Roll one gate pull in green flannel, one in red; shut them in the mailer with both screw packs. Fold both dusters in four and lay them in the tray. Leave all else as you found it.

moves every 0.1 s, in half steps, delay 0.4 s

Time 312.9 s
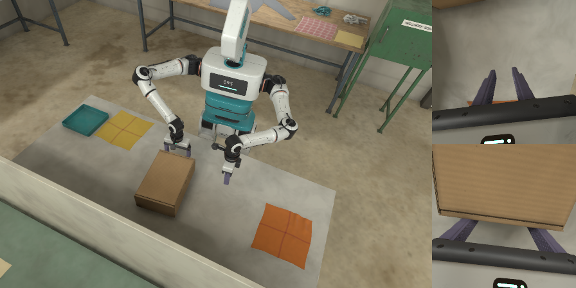C549 R467823501500600500404500528110e421719548 L533792449500600500529500596038e598735485

hold
hold
hold
hold
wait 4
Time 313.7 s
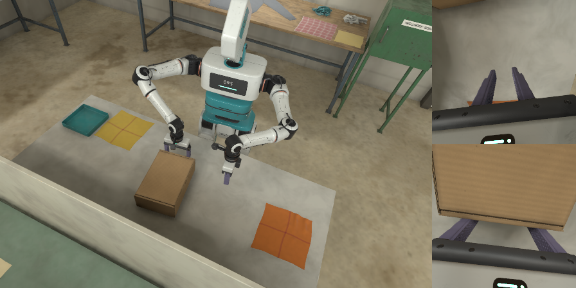C549 R467823501500600500404500528110e421719548 L533792449500600500529500596038e598735485

R502488506500500500460
R504474515500500500460e497478510
R504460519500504500460
R505448516500510500460
R503436510500520500460
R501428504502530499478
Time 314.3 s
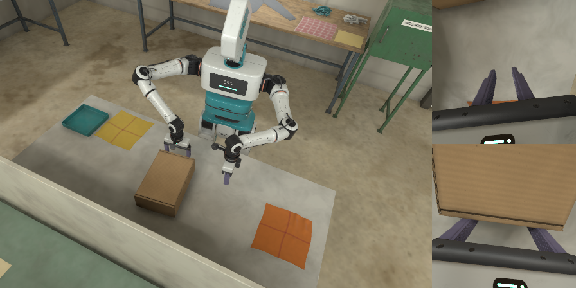C549 R468821501500600500404500527110e421717549 L533792448500600500529500596038e598735485

R500434500503536500500
R502446499501536502500
R500464497500536500500
R499478496500536500500
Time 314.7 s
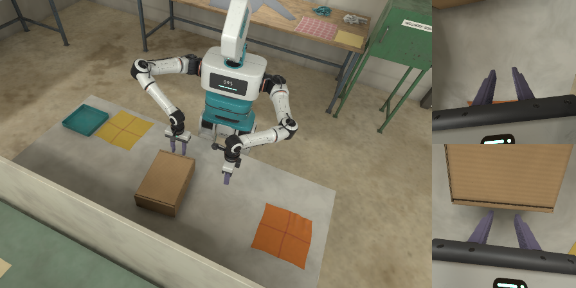C549 R468809504500600499408501538038e419710554 L533792449500600500529500596038e598735485

R500484493502536499500e507484500
R503486488502536499500
R504488482500536500500
R502488479501536502500
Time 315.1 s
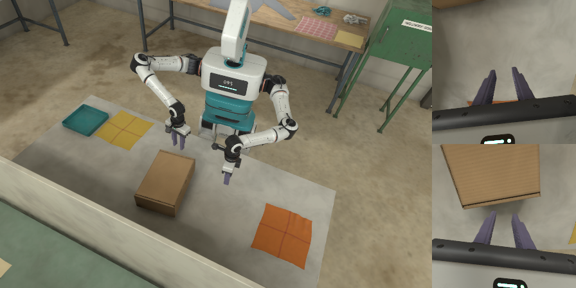C549 R468799504500600500419500559038e419707556 L533792449500600500529500596038e598735485

R503488475501536502500
R504490469500536500500
R505492466500536500500
R505494464500534500500
